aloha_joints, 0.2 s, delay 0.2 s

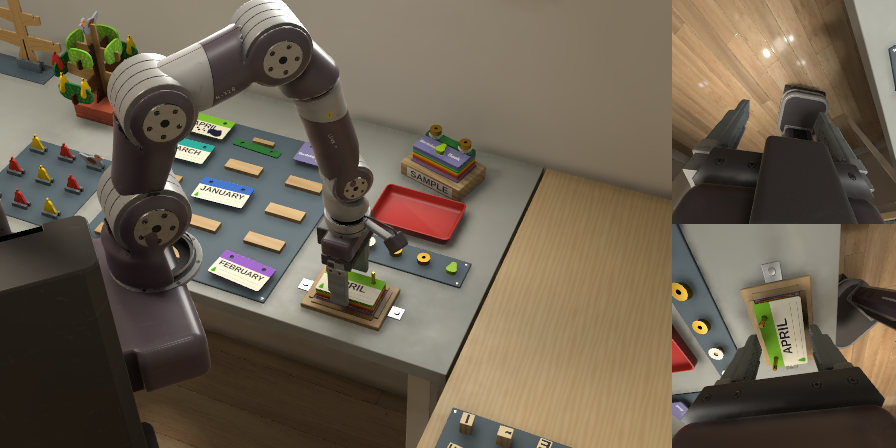R joints 86 13 51 102 1 14 -132, 82 -483 41, 0 -1 -100, -71 71 -1, 68. L joints 7 35 10 105 0 30 -7, 451 236 100, 0 0 -100, 0 -100 0, 94. Torso joints 727. Base. Camera -987 -96 1235, 69 -24 -69, -35 -94 -3
[0.121, 0.613, 0.179, 1.830, -0.001, 0.521, -0.120, 1.00, 1.503, 0.226, 0.886, 1.785, 0.021, 0.237, -2.310, 0.72, 0.727, 0.000, 0.000, 0.000]

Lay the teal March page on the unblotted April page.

[0.122, 0.613, 0.179, 1.830, -0.001, 0.521, -0.120, 1.00, 1.465, 0.155, 0.856, 1.835, 0.015, 0.287, -2.266, 0.72, 0.727, 0.000, 0.000, 0.000]
